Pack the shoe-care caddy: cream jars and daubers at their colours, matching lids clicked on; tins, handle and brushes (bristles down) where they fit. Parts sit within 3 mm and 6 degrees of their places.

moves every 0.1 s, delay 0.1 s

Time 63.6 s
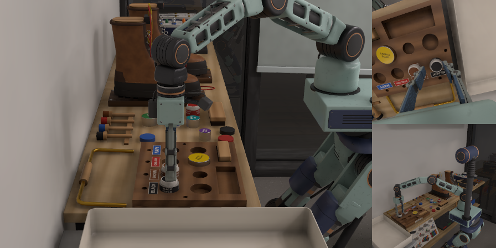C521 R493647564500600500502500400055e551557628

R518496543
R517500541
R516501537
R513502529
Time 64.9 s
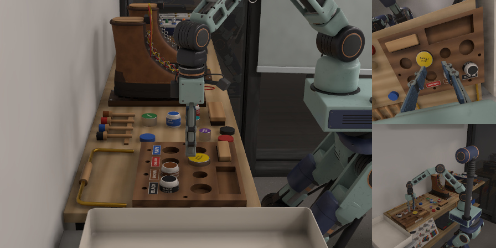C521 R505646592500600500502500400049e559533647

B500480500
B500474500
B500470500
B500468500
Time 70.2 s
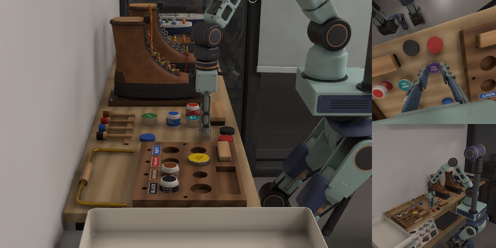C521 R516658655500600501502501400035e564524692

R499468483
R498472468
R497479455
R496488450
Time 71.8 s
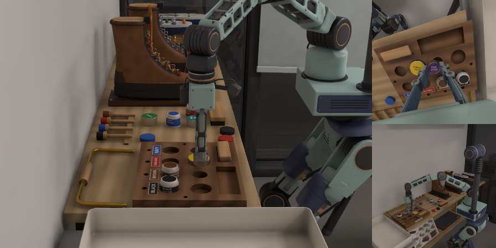C521 R511647582501600502502502400035e558555652

R499507498
hold
hold
hold
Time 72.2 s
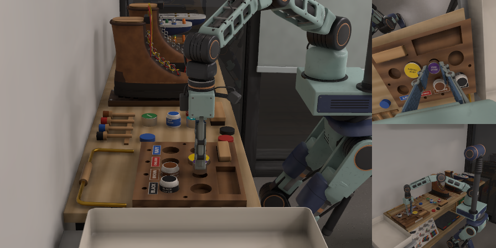C521 R511650580500600501502501400035e557558650

R500500500
hold
R500502499
R500504499
R500505500
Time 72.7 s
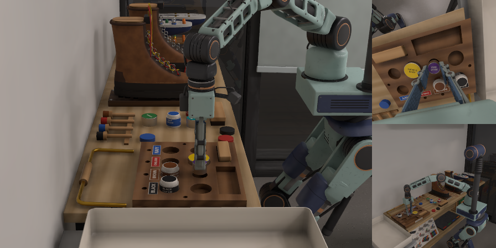C521 R511650580500600501502501400035e557558650

R500504500
R500504500
R501505500
R501505500
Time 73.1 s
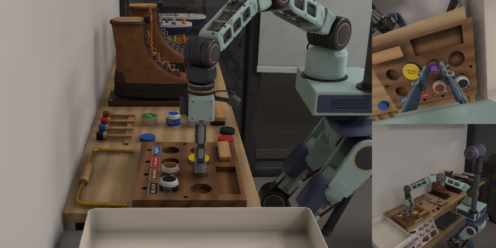C521 R511652580500600501502501400035e557559650

R500505500
R500505500
R500505500
R500504500
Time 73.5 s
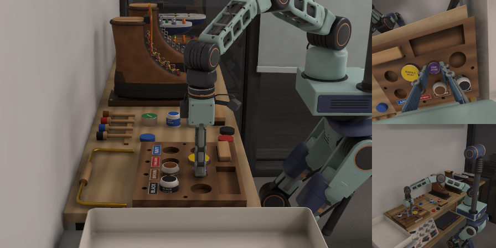C521 R511655580500600501502501400035e557560650

R500504500
hold
hold
R500501500500500500511
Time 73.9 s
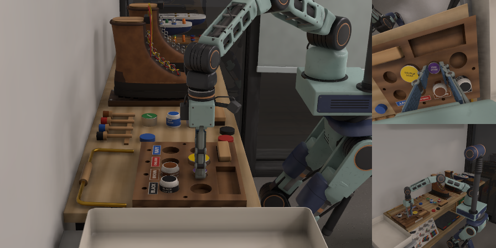C521 R511656580500600501502501400035e557560650

hold
hold
hold
R500499500
R500494500
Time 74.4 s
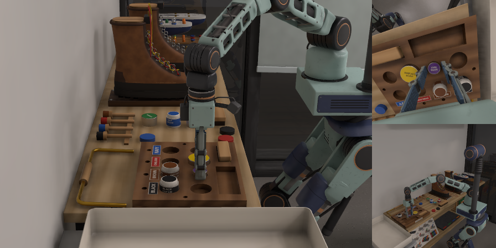C521 R511656580500600501502501400046e557560650

R499488501
R494480507
R487477516500500501500
R478481527500500502500
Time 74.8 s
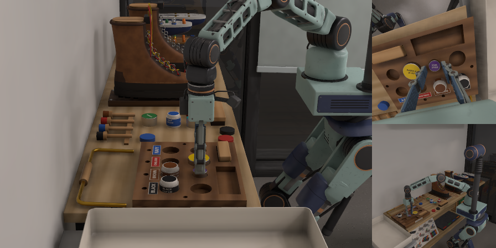C521 R510651581500600501502501400046e557558651

R472489535500500502500
R468494539500500502500
R468496539500500503480
R469497538500500503500
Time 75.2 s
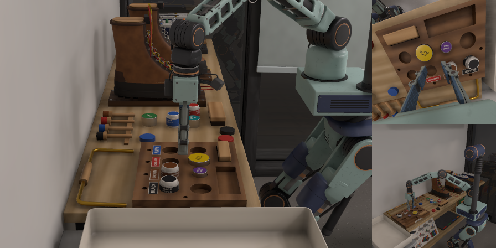C521 R498645596497600501502501400046e554550660

R469499538500500503500
R468499539500499503500
R469500539500499502500
R468500539500500503500
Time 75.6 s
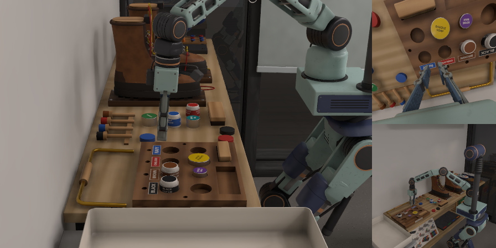C521 R484644613492600500503500400026e550547669

R468501539500500503500e489501521
R468501538500500503500e488503521
R468502538500500503500
R469504539500500503500
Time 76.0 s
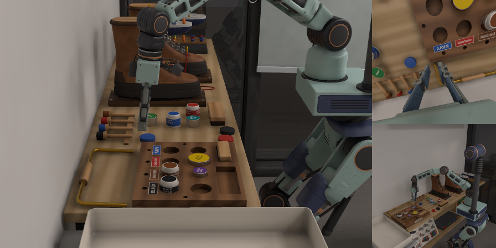C521 R470645630489599500503500400026e546547679

R469506538500500503500
R471509536500500503500
R476512530
R483513520501500502500
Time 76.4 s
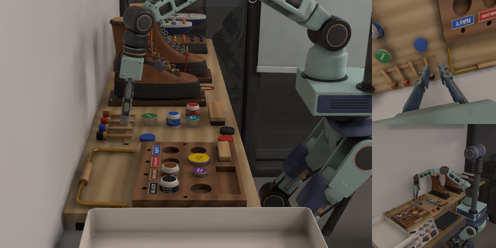C521 R457647646485599499503500400026e541550686

R491511509
R497506503
hold
hold
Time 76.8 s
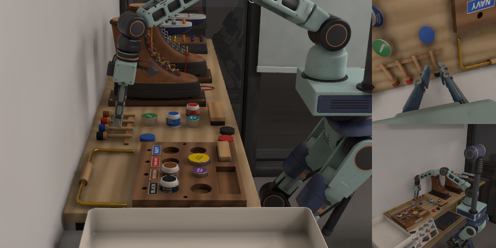C521 R452652652483599500503501400026e538554688

hold
hold
R500505499
R500510499
R500518499
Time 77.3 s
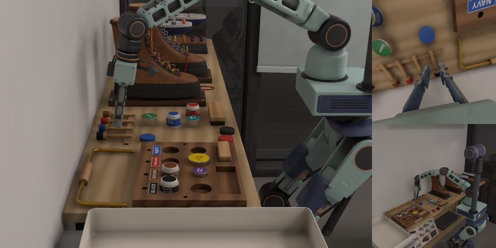C521 R452652652483599500503501400026e538554688

R500522500
R500520500500499500500
R500513500
hold
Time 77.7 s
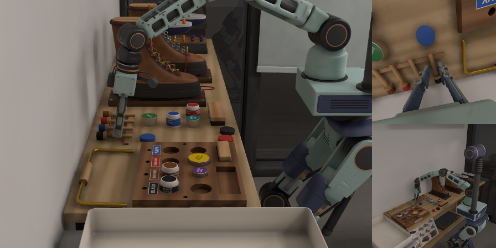C521 R451661652483599500504501400026e536557687

R500502500
hold
R500500500500500500474
hold
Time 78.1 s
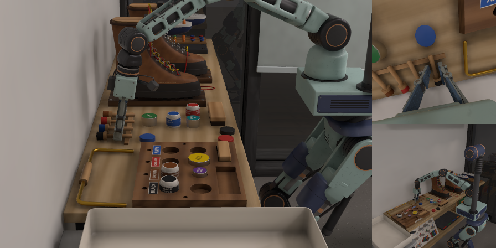C521 R452662652483599500504501400026e536558687

hold
hold
hold
hold
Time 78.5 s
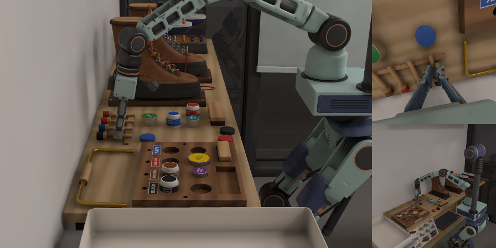C521 R452662652483599500504501400010e536558687

hold
hold
R500494500
R501487500
R509479499
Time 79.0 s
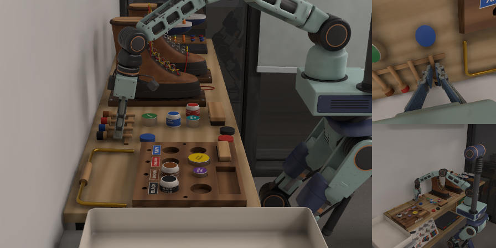C521 R452661652483599500504501400010e536558687

R519475498500501501500
R532479497
R544488495500500501500
R549495495500500502500
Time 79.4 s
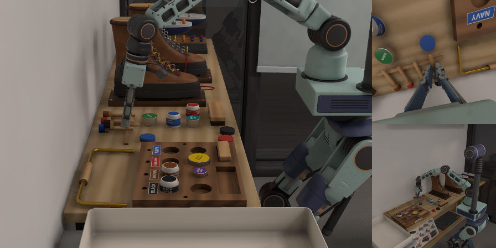C521 R460652651481598500503500400010e543546688

R549497495500501502500
R549500495500501501500
R547502496501500501500e526478499
R544504496500500501500
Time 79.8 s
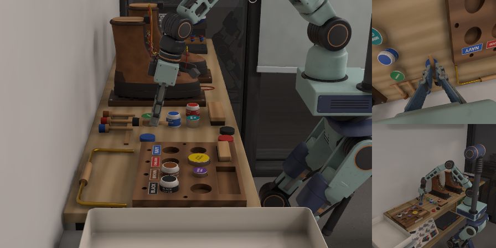C521 R482651649477597499502500400010e557531687

R541506495500500501500
R537509496500501501500
R533513497
R523517498500500500500
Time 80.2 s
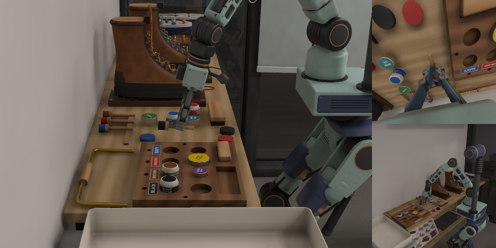C521 R500653647475597500502500400010e568524685

R514521499
R507519499
R503514500500500500512
R501507500
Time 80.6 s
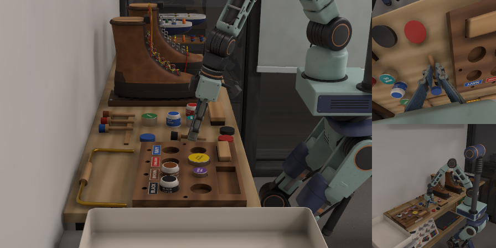C521 R507661646474597500502500400010e568525681

hold
R499500500
hold
R499500500501500498500
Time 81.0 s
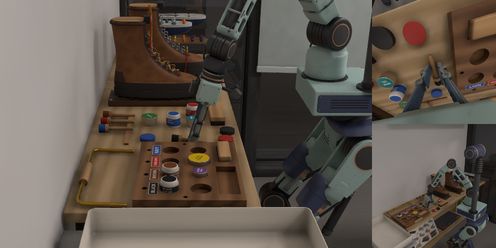C521 R508663646474597500502500400022e568526680

R499499500501500496500
R499499500500500492500
R498498500500500488500
R497500500500500484500
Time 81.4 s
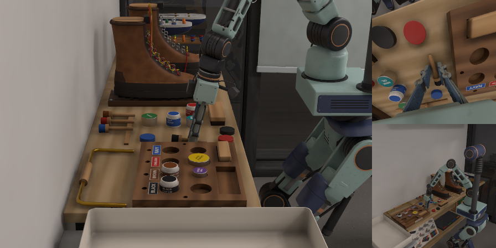C521 R507663646481598500502501400022e564527682

R497501500500500482500
R497500500500500482500
R497499499499500483500
R497499499499500483500
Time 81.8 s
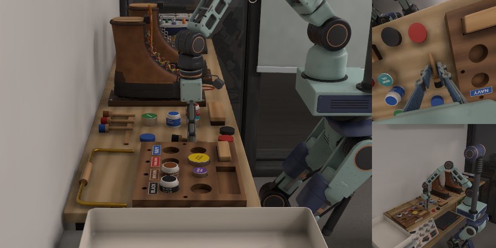C521 R506663646506600501502501400022e552535689

R496499501500500482500
R496500500500500482500
R497500500500500482500
R498500500501500482500
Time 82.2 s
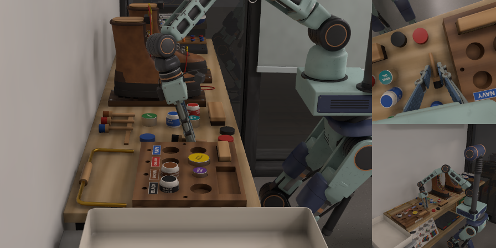C521 R504662646532595500502500400022e541548690

R497500500501500483500
R498501500500500484500
R498502500500500486500
R499501500500500490500
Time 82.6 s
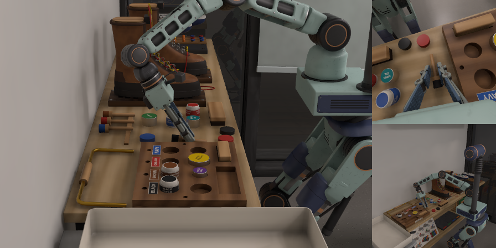C521 R503662646556583501502500400022e532567687

R500501500500500494500
hold
hold
hold
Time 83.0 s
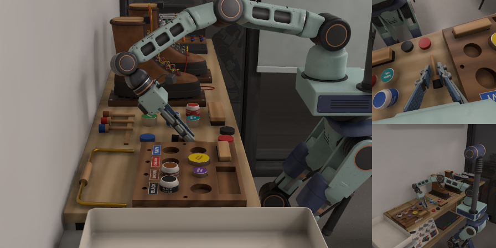C521 R503662646565576501502499400022e529577685

R500500500
hold
R500500499
hold
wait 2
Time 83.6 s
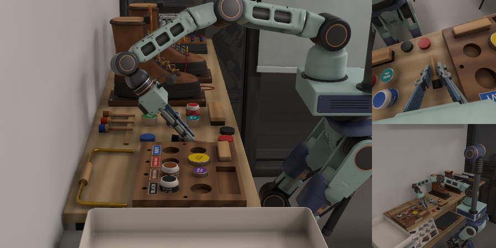C521 R503662646564576501502499400022e530577685

R501501500501500500500
R502503500
hold
hold
R500500500500499500478
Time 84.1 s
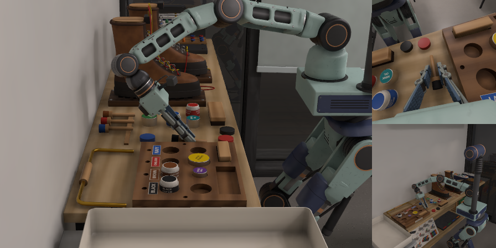C521 R503663646565576501502500400022e530577685

hold
R500500500500500500500
hold
hold
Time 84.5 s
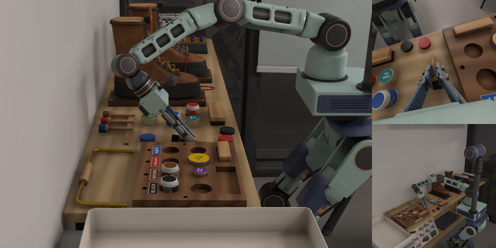C521 R503663646564576502502500400011e530577685

hold
R500499500
R500493500
R500485499
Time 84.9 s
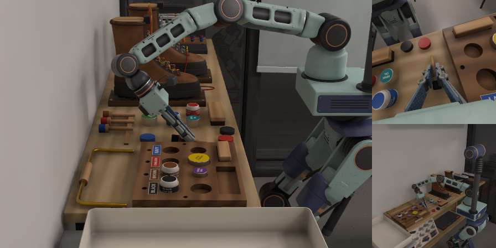C521 R503663646564576502502500400010e530577685

R499473496500500502500
R498463491500500504500
R495460481500500509500
R493465471500500514500
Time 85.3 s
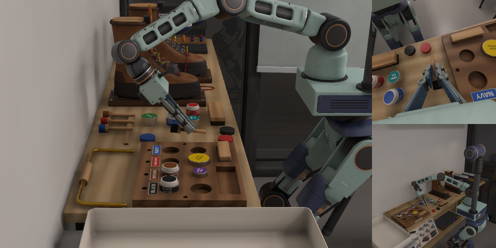C521 R503651644562579502502500400010e532569685

R491473465500500517500
R490480462499500519500
R489488462499500519500e518478487
R489491462500500519500e518482486
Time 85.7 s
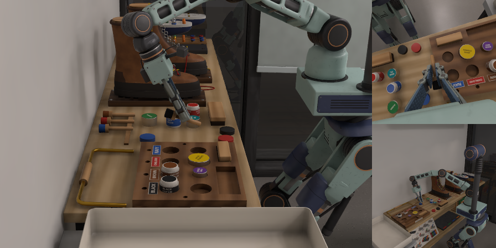C521 R499639630541591502502501400010e540556679

R489494463500500519500
R489495462499500519500
R490498463499500519500
R490499464499500519500
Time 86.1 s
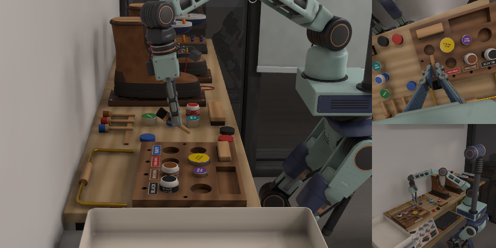C521 R494636613514599501502501400010e547550671

R490499464499500519500
R489500463500500519500
R489502463500500519500
R490502462499500520500
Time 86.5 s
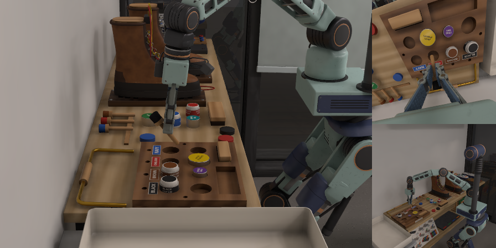C521 R490636597485599501502501400010e555547662

R490502463499500519500
R490503463500500519500
R489505462500500519500
R490506463499500519500
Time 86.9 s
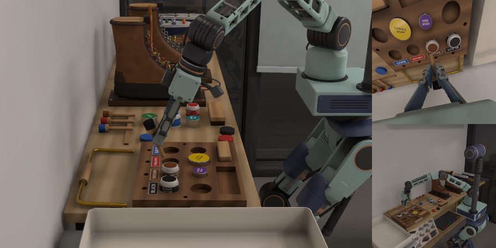C521 R485637580458591500502501400010e564552649

R490508465499500519500
R491511468500500518500
R493514477500500513500
R495516487500500507500
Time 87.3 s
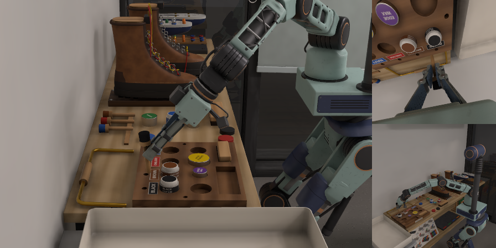C521 R481640564435576500501501400010e572564636

R497513495500500503500
R499509499
hold
hold
